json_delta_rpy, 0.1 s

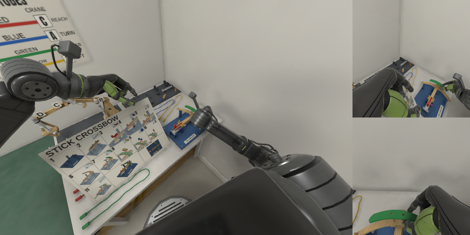R 473 -340 128, 62 5 -78, 7 -100 -1, 7, tips 16 31 124, 16 60 125, 7 45 62, -10 43 56, -22 42 51. L 451 -25 364, -23 -62 -75, -94 34 1, 19, tips 15 -23 124, 15 -71 126, 6 -43 74, -10 -40 66, -21 -39 60. Base. Head -24 49. Camera 94 -33 627, 60 -27 -75, -41 -91 0

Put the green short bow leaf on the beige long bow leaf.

{"right": {"position": {"x": 0.1, "y": 0.9, "z": -2.7}, "rotation": {"roll": -3.1, "pitch": -1.2, "yaw": 0.0}, "grip": 0.00}}
